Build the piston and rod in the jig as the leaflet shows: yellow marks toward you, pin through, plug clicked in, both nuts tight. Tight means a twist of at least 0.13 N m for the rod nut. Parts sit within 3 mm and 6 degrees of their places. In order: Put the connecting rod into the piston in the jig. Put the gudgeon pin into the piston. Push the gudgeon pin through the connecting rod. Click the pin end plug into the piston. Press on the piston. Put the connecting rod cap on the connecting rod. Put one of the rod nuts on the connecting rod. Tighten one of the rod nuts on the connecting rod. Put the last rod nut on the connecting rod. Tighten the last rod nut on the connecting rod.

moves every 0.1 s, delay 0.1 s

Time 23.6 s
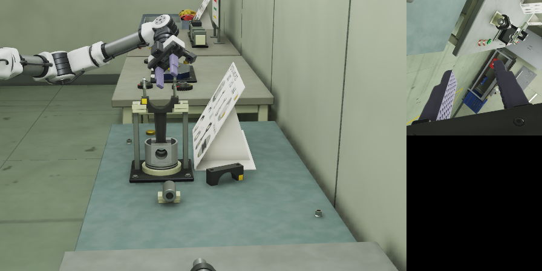C518 R475584630506552415565433463046e388584690

R506519477520519478500
R505520478520521479500
R505521479520522481500
R504522480519523483504
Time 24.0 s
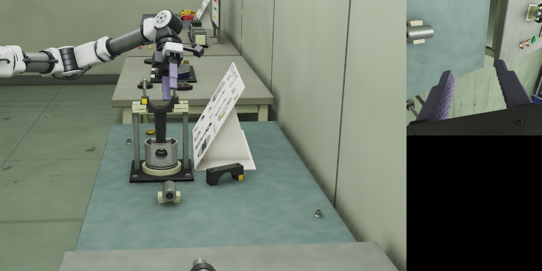C518 R478592619504575434523435427050e397579687

R504523482519524484500
R503525484520526485500
R502526485520527487500
R501526486519527489500
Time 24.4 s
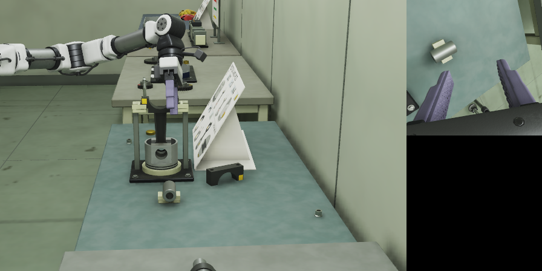C518 R479601613503589454486455412054e403575684

R500527488519528491500
R499527489519529493500
R499528489519529495500
R499528490519529497500
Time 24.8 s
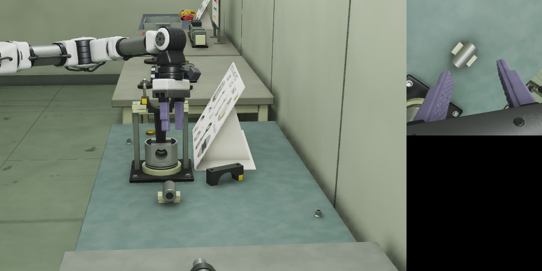C518 R479614607501598482441486420054e414570676

R499528491519530499500
R499527492519530501500e523493477
R498527493518530503500e524496473
R497527493518529505500e522497474
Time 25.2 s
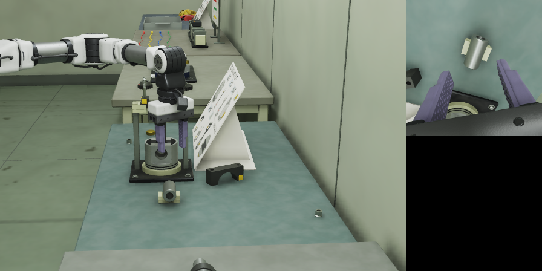C518 R479624604500600506415503447054e421567670

R497527494516526506500
R498528495514522506500
R499523496510516505500
R498522496506510503500
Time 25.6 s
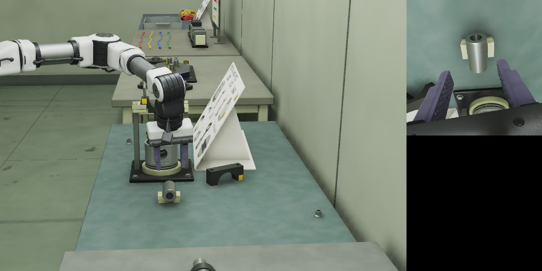C518 R478635602498596529401503483054e430566659

R499516498
R500511500501501501500
R500505501
hold
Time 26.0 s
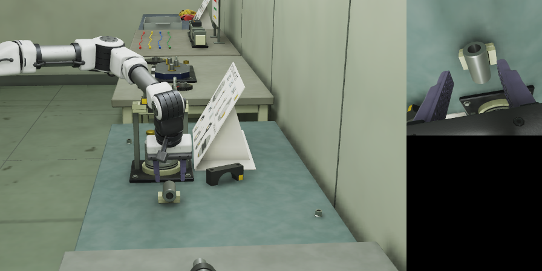C518 R478643601498594535400500492054e432569655

R500500500
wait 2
R500504501
R499508502
R499514505500501500500
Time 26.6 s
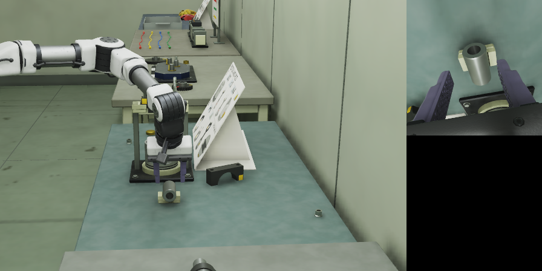C518 R478643601498594534400500492054e432569655

R499519506
R499522507
R499521507
R499517506
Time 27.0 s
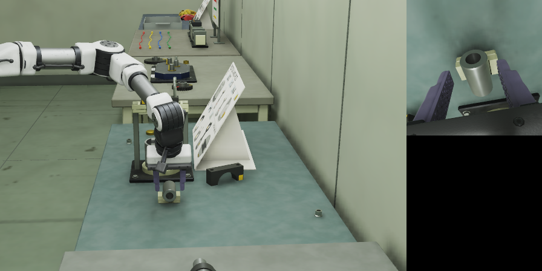C518 R477651603498594534400500493054e432572656

R500512504
hold
hold
R500500500
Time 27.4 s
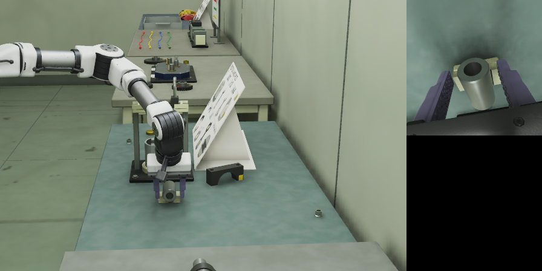C518 R477656605498594534400500493054e431574657

R500500500500500500460
R500500500500500500460
R500500500500500500460
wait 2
R500500500500500500460
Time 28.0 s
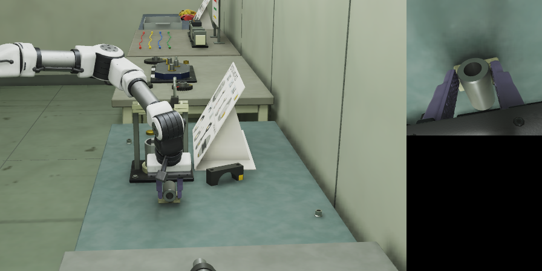C518 R477656605498594534400500493036e431574657

hold
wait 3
R500487501
R499474505
R495467518500500497500
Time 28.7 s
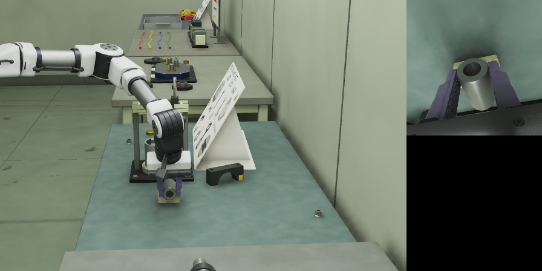C518 R477653605498594534400500493035e431574657

R490470532501500494500
R487481545501500491500e469487541
R488494551501500490500e462493541
R490502548501500491500
